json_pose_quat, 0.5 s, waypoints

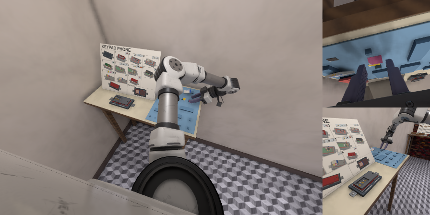R 774 -47 28, 8 71 -70, -99 10 -1, 33. Camera 244 20 531, 62 17 -77, 27 -96 0
{"arm": {"position": [0.774, -0.047, 0.028], "rotation": [0.292, -0.619, 0.683, 0.255], "gripper": 0.033}}

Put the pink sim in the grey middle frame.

{"arm": {"position": [0.776, -0.036, 0.017], "rotation": [0.286, -0.619, 0.684, 0.258]}}
